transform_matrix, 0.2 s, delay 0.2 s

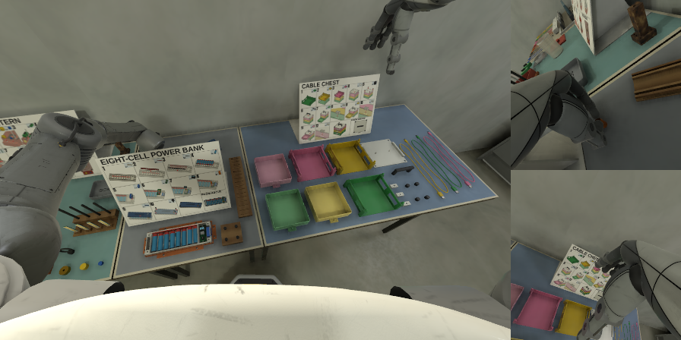R 630 -293 554, 0 0 -100, 100 0 0, 104, tips 9 -10 133, 25 112 135, 6 113 135, -11 113 131. L 625 519 22, 0 0 -100, 22 -97 0, 0, tips 18 -40 123, 19 -61 124, 7 -47 74, -11 -44 65. Base. Camera 129 1 783, 57 1 -82, 1 -100 0
right matrix: -0.001 1.000 -0.002 0.630 1.000 0.001 0.001 -0.293 0.001 -0.002 -1.000 0.554; gripper: 0.104; thumb: 0.009 -0.010 0.133; index: 0.025 0.112 0.135; middle: 0.006 0.113 0.135; ring: -0.011 0.113 0.131
left matrix: 0.974 0.224 -0.004 0.625 0.224 -0.974 -0.002 0.519 -0.005 0.001 -1.000 0.022; gripper: 0.000; thumb: 0.018 -0.040 0.123; index: 0.019 -0.061 0.124; middle: 0.007 -0.047 0.074; ring: -0.011 -0.044 0.065
base: 0.000 0.000 0.000

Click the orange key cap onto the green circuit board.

right matrix: -0.001 1.000 -0.003 0.630 1.000 0.001 0.001 -0.293 0.001 -0.003 -1.000 0.554; middle: 0.007 0.113 0.135
left matrix: 0.974 0.224 -0.004 0.626 0.224 -0.975 -0.002 0.519 -0.005 0.000 -1.000 0.029; thumb: 0.018 -0.043 0.122; index: 0.019 -0.058 0.123; ring: -0.011 -0.045 0.064
